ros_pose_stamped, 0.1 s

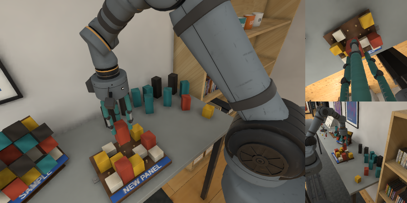R 493 240 170, 0 -1 -100, 22 -98 1, 51. Base. Camera 89 398 557, 65 -49 -57, -63 -77 -5
pose: {position: {x: 0.4935, y: 0.2402, z: 0.1704}, orientation: {x: 0.994, y: 0.112, z: 0.000, w: 0.004}}
gripper: {position: 0.0511}
base: {forward: 0.0000, left: 0.0000, turn_left: 0.000}

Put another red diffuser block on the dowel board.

pose: {position: {x: 0.4926, y: 0.2437, z: 0.1585}, orientation: {x: 0.994, y: 0.111, z: 0.001, w: 0.000}}
gripper: {position: 0.0323}
base: {forward: -0.0002, left: 0.0000, turn_left: 0.000}
